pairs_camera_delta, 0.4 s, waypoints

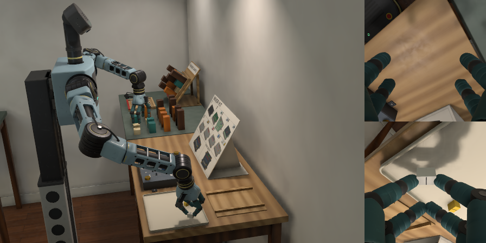R 38 325 1600, 18 77 61, -92 -9 38, 17, tips 19 -15 131, 19 18 131, -19 7 127, -19 -6 127. L -218 -20 2277, 5 94 34, 44 -32 84, 80, tips 19 48 131, 19 -48 131, -19 -47 131, -19 47 131. Base. Camera 902, -4 -94 -34

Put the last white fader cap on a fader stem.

R: position x=-46 y=-67 z=+72 rotation rx=-0.4 ry=-8.3 rz=-2.6 grip=-15 thumb thumb_x=+0 thumb_y=+11 thumb_z=-4 index index_x=+0 index_y=-18 index_z=-7 middle middle_x=+0 middle_y=-5 middle_z=-2 ring ring_x=+0 ring_y=+5 ring_z=-2 | L: position x=+0 y=+0 z=+0 grip=+1 thumb thumb_x=+0 thumb_y=+0 thumb_z=+0 index index_x=+0 index_y=+0 index_z=+0 middle middle_x=+0 middle_y=+0 middle_z=+0 ring ring_x=+0 ring_y=+0 ring_z=+0 | base forward=+0 left=+0 turn_left=+0.0
